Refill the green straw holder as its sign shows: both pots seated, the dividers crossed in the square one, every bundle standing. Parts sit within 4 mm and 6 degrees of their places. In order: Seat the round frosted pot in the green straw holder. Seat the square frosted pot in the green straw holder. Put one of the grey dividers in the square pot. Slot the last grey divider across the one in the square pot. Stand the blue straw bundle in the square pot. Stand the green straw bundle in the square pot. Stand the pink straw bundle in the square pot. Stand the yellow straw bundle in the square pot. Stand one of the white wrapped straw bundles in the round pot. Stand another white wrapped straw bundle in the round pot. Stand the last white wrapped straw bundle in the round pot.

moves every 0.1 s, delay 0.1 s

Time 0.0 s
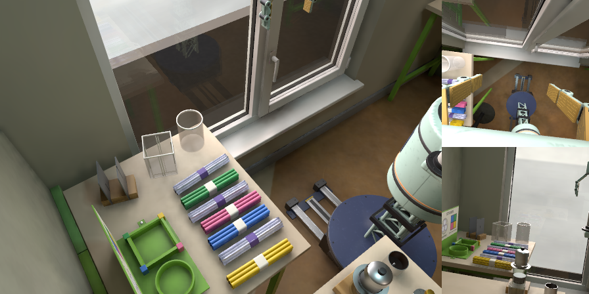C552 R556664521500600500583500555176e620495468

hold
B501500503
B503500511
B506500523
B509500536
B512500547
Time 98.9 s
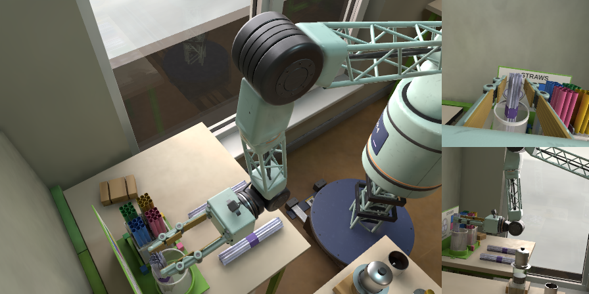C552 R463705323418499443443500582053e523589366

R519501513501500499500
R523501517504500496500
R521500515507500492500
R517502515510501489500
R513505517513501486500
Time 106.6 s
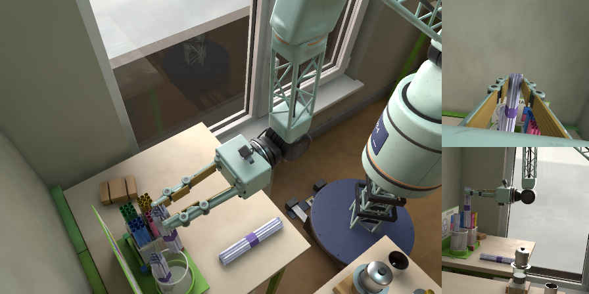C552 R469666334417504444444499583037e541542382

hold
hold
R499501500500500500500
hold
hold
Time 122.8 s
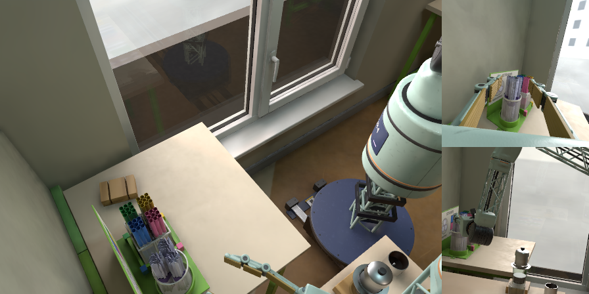C552 R501693307410500543543500590080e593580300

hold
hold
hold
hold
hold
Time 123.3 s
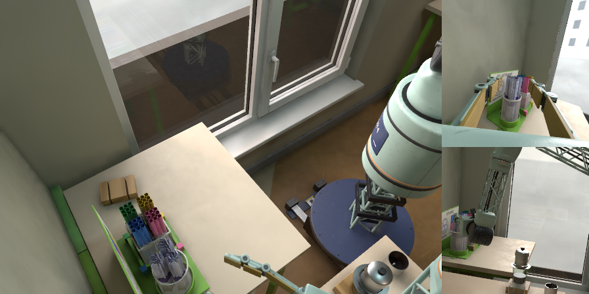C552 R501693307410500543543500590080e593580300

done
